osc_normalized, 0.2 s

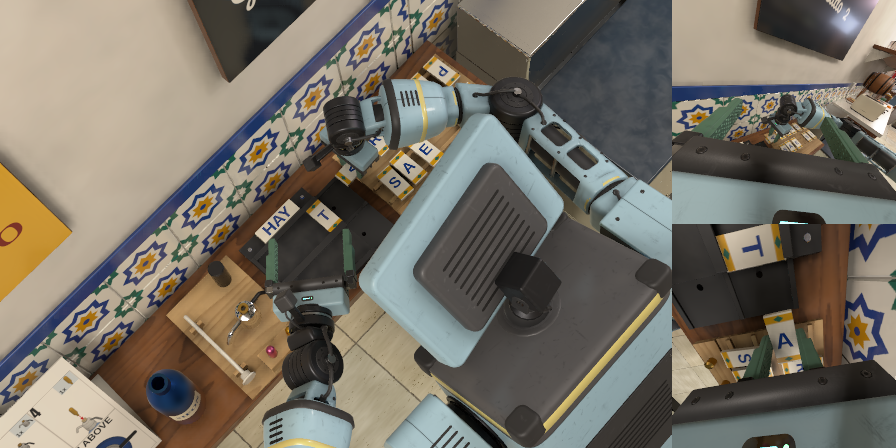R 602 -80 58, 3 0 -100, 100 4 3, 34. L 429 153 405, 72 -68 -12, -68 -73 10, 110. Base. Camera -101 394 1887, 33 -18 -93, -72 -69 -12

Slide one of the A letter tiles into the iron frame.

[-0.017, 0.030, 0.001, 0.013, -0.007, -0.505, 0.57, 0.000, 0.000, 0.000, 0.000, 0.000, 0.000, -1.00, 0.000, 0.000, 0.000]
